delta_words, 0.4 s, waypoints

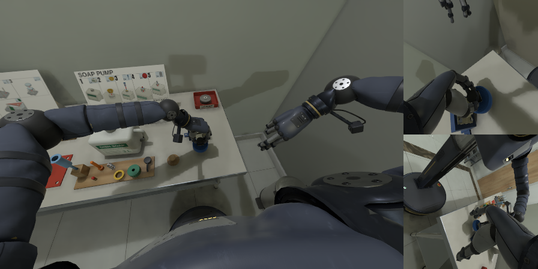R 255 412 272, -22 94 27, -77 1 -64, 96, tips 15 -8 124, 24 102 125, 6 102 126, -10 40 66, -22 39 60. L -7 517 330, -1 100 1, -98 -1 -19, 24, tips 16 -26 124, 24 -65 125, 7 -65 125, -10 -42 56, -22 -41 51. Base. Head -16 55. Camera 1416, 0 82 57, 100 0 0

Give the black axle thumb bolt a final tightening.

R left 1 close 1t500500500i500499500m500500500r500500500l501500500 L right 0 tipnear 1 cw 40 close 15t500484495i498508497m500509497r499500499l501501501 B500500500
